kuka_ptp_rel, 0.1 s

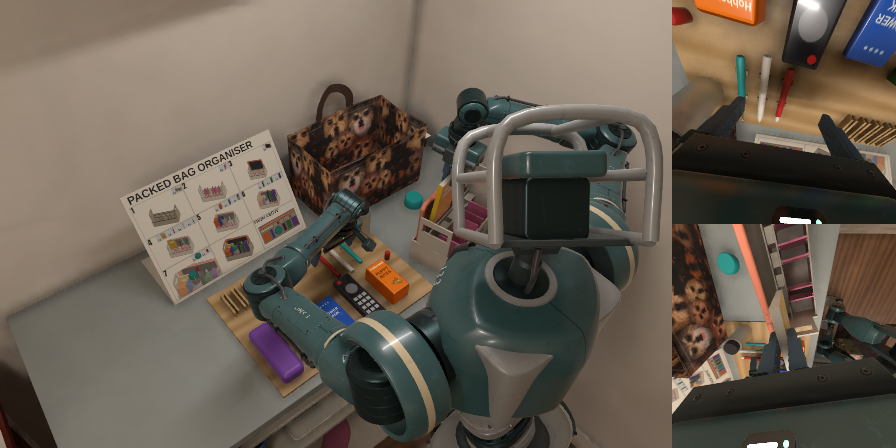R joints 94 63 -81 112 94 -97 -59, 428 -282 271, 6 3 -100, -95 -30 -7, 11. L joints 71 8 -86 76 57 -83 74, 530 -9 85, 26 3 -97, -9 100 1, 103. Torso joints 433. Base. Camera -213 490 1102, 58 -40 -72, -56 -83 1

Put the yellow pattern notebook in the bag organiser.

R: PTP_REL {A1 -1.47, A2 0.32, A3 -0.77, A4 0.31, A5 -1.29, A6 1.71, A7 -0.54}
R: GRIP(0.0)
